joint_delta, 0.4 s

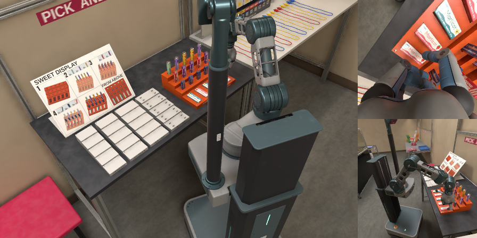R joints 69 -63 31 91 -9 55 -23, 563 -159 916, 6 9 -99, 90 43 9, 0, tips 0 23 127, 29 0 158, 0 -18 94, -28 0 158. Torso joints 575. Base. Camera -615 425 1875, 68 -18 -71, -31 -95 -6

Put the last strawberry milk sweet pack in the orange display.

R563477383575483545478501t500505494i500500500m500495501r499500501 B500500500
